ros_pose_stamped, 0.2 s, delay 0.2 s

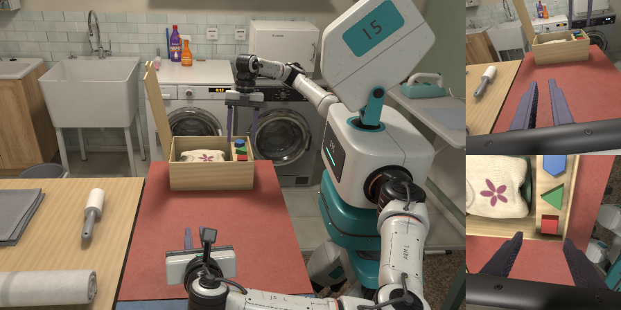R 396 -237 187, 4 25 -97, -100 3 -3, 72. L 512 268 204, 17 -94 -31, -98 -17 0, 20. Base. Camera 446 893 773, -2 -87 -50, -100 0 3
right_pose: {position: {x: 0.3961, y: -0.2373, z: 0.1870}, orientation: {x: -0.692, y: 0.710, z: 0.076, w: 0.103}}
right_gripper: {position: 0.0723}
left_pose: {position: {x: 0.5117, y: 0.2684, z: 0.2040}, orientation: {x: 0.619, y: -0.520, z: 0.451, w: 0.378}}
left_gripper: {position: 0.0198}
base: {forward: 0.0000, left: 0.0000, turn_left: 0.000}

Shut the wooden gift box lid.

right_pose: {position: {x: 0.4199, y: -0.2409, z: 0.2275}, orientation: {x: -0.620, y: 0.765, z: 0.073, w: 0.161}}
left_pose: {position: {x: 0.5116, y: 0.2684, z: 0.2041}, orientation: {x: 0.619, y: -0.520, z: 0.451, w: 0.378}}
